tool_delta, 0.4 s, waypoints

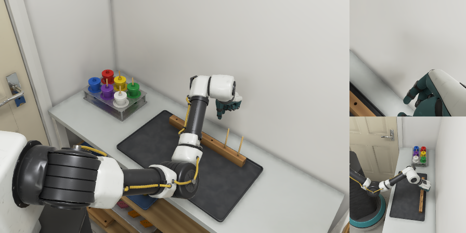R 212 782 881, 0 100 0, 48 0 88, 7, tips 15 31 124, 16 63 125, 6 43 74, -10 40 66, -22 40 59. Base. Camera 1815, 3 67 74, 100 -5 0

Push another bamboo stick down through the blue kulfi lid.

R502499499500500500499t500500500i500500500m500500500r500500500l500500500 B487490473
